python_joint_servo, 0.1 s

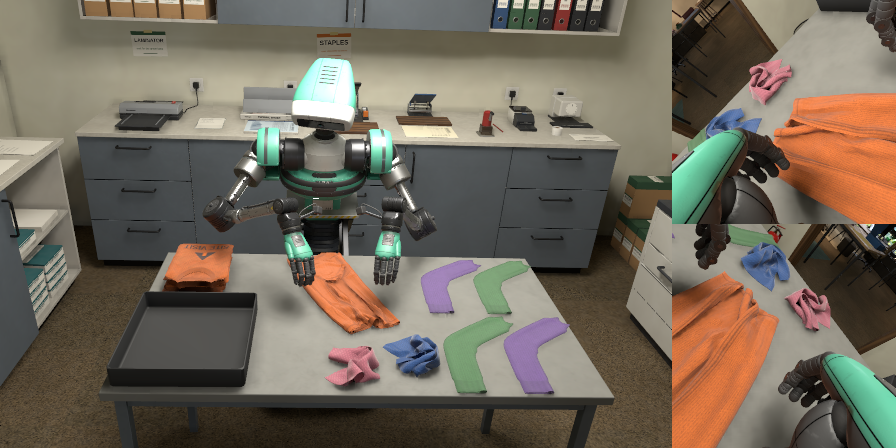R joints 60 32 -46 105 46 -84 26, 549 -76 93, -4 -1 -100, 90 42 -5, 56, tips 15 11 125, 21 82 126, 4 82 125, -13 83 122, -28 85 109. L joints 44 28 -22 110 34 -95 18, 548 163 96, -5 0 -100, -97 25 5, 56, tips 15 -11 125, 21 -82 125, 4 -83 125, -13 -83 122, -28 -85 109. Torso joints 217. Base. Camera 2068 -86 1012, -90 6 -44, 5 100 3
right.servo_j([1.049, 0.565, -0.807, 1.834, 0.802, -1.467, 0.451])
right.gripper.move(0.056)
right.move_thumb(0.015, 0.011, 0.125)
right.move_index(0.021, 0.082, 0.126)
right.move_middle(0.004, 0.082, 0.125)
right.move_ring(-0.013, 0.083, 0.122)
right.move_little(-0.028, 0.085, 0.109)
left.servo_j([0.762, 0.489, -0.381, 1.919, 0.600, -1.654, 0.307])
left.gripper.move(0.056)
left.move_thumb(0.015, -0.011, 0.125)
left.move_index(0.021, -0.082, 0.125)
left.move_middle(0.004, -0.083, 0.125)
left.move_ring(-0.013, -0.083, 0.122)
left.move_little(-0.028, -0.085, 0.109)
torso.move(0.217)
base.move(0.000, 0.000, 0.000)

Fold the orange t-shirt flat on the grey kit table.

right.servo_j([1.111, 0.440, -0.833, 1.649, 0.802, -1.418, 0.393])
right.gripper.move(0.051)
right.move_thumb(0.015, 0.017, 0.125)
right.move_index(0.021, 0.080, 0.126)
right.move_middle(0.004, 0.081, 0.125)
right.move_ring(-0.013, 0.082, 0.122)
right.move_little(-0.028, 0.083, 0.109)
left.servo_j([0.793, 0.462, -0.380, 1.835, 0.569, -1.611, 0.328])
left.gripper.move(0.051)
left.move_thumb(0.016, -0.017, 0.125)
left.move_index(0.021, -0.079, 0.125)
left.move_middle(0.004, -0.081, 0.125)
left.move_ring(-0.013, -0.082, 0.122)
left.move_little(-0.028, -0.083, 0.109)
